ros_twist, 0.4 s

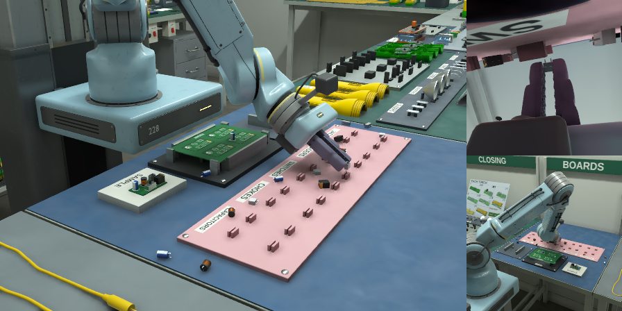R 601 -103 26, 83 0 -56, 0 100 1, 8. Base. Camera 839 -766 319, -50 78 -38, 84 54 0

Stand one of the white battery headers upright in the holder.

twist: {linear: {x: -0.002, y: -0.001, z: -0.007}, angular: {x: -0.02, y: -0.02, z: 0.00}}
gripper: {position: 0.000}
cmd_vel: {linear: {x: 0.000, y: 0.000}, angular: {z: 0.000}}
